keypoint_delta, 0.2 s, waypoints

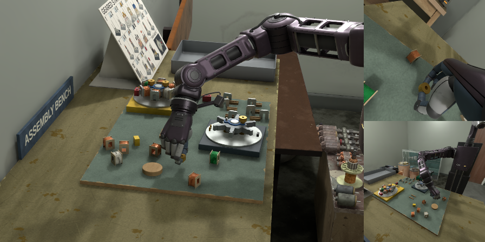R 17 704 1261, 0 100 0, -30 0 -96, 7, tips 14 25 90, 15 52 92, 5 37 57, -8 34 51, -18 33 46. Base. Camera 734, 1 43 90, 100 -3 0

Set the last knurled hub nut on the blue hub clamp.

R532486542497499496502499508t500505498i501494497m500500499r499500498l500500498 B500500500
